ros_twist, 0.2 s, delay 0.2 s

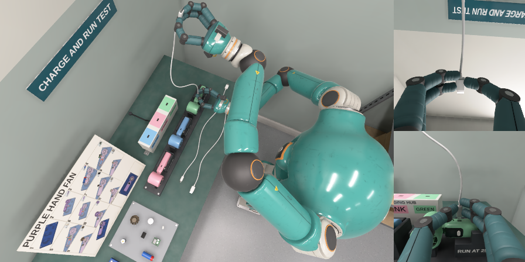R 584 -178 117, 100 -7 1, -7 -99 9, 3, tips 0 -10 145, 12 9 147, -12 10 147. L 625 -116 596, 95 -4 30, 5 100 -1, 8, tips 0 16 129, 12 -7 130, -12 -11 131. Base. Camera 394 303 1012, 13 -32 -94, -92 -40 1

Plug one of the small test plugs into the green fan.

right_twist: {linear: {x: -0.001, y: -0.002, z: -0.010}, angular: {x: 0.00, y: 0.00, z: 0.00}}
right_gripper: {position: 0.000}
right_thumb: {thumb_x: 0.000, thumb_y: 0.000, thumb_z: 0.000}
right_index: {index_x: 0.000, index_y: 0.000, index_z: 0.000}
right_middle: {middle_x: 0.000, middle_y: 0.000, middle_z: 0.000}
left_twist: {linear: {x: 0.000, y: 0.000, z: 0.000}, angular: {x: 0.00, y: 0.00, z: 0.00}}
left_gripper: {position: 0.000}
left_thumb: {thumb_x: 0.000, thumb_y: 0.000, thumb_z: 0.000}
left_index: {index_x: 0.000, index_y: 0.000, index_z: 0.000}
left_middle: {middle_x: 0.000, middle_y: 0.000, middle_z: 0.000}
cmd_vel: {linear: {x: 0.000, y: 0.000}, angular: {z: 0.00}}
